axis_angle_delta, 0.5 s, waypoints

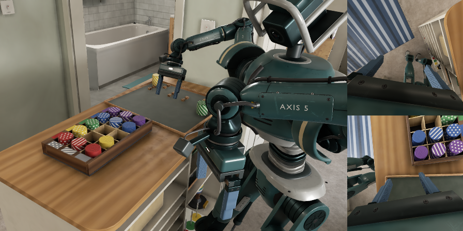R 257 -433 162, 31 33 -89, 73 -68 0, 72. L 370 259 251, 0 0 -100, 0 -100 0, 110. Base. Camera 609 661 659, -30 -84 -46, -95 31 6

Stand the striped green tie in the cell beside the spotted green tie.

right position: -11.5 -4.3 0.0; rotation: 0.06 -0.02 1.00 33.2
left position: 0.0 0.0 0.1; rotation: 0.54 -0.81 -0.24 0.1
base: 0.0 0.0 0.0
